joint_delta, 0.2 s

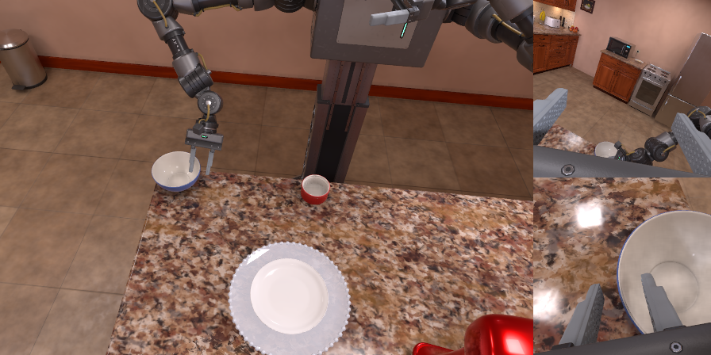R joints 57 82 -107 121 -1 -44 -95, 427 -488 64, 63 -11 -77, 4 -98 17, 41. L joints 94 16 -48 131 -56 -29 -46, 402 -104 609, 31 -95 -7, -94 -32 12, 110. Torso joints 910. Camera 1175 -253 956, -64 -2 -77, -8 100 4

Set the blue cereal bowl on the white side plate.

R529483462480510506504500
